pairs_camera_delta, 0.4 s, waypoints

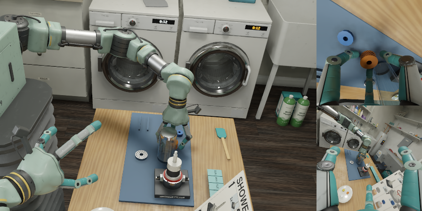R -173 88 799, 51 -37 77, 85 36 -39, 142, tips 0 -82 147, 71 41 147, -71 41 147. L 50 130 1303, -9 88 46, 84 31 -43, 57, tips 0 37 147, 31 -18 147, -32 -18 147. Camera 899, 7 -80 -59

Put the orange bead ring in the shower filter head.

R: position x=+0 y=+0 z=+0 rotation rx=+0.0 ry=+0.0 rz=-0.1 | L: position x=+0 y=+0 z=+0 rotation rx=+0.0 ry=+0.0 rz=-0.2 grip=-23 thumb thumb_x=+0 thumb_y=-12 thumb_z=+0 index index_x=-10 index_y=+6 index_z=+0 middle middle_x=+11 middle_y=+6 middle_z=+0
